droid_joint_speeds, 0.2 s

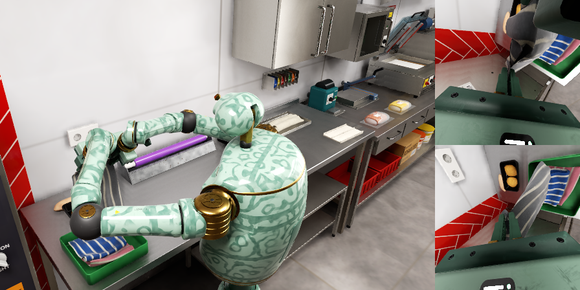R joints 94 2 -77 88 96 -129 51, 521 36 400, 66 -9 -75, -71 27 -66, 8. L joints 94 38 -75 103 -146 96 106, 564 145 407, 64 -13 -76, -71 27 -65, 4. Torso joints 536. Base. Camera -272 945 1105, 33 -81 -48, -92 -39 3

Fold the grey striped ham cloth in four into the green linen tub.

[0.17, 0.04, -0.22, -0.03, 0.04, 0.29, -0.07, 0.96, -0.12, -0.03, 0.13, -0.02, -0.10, 0.09, -0.09, 0.95, 0.081, 0.000, 0.000, 0.00]
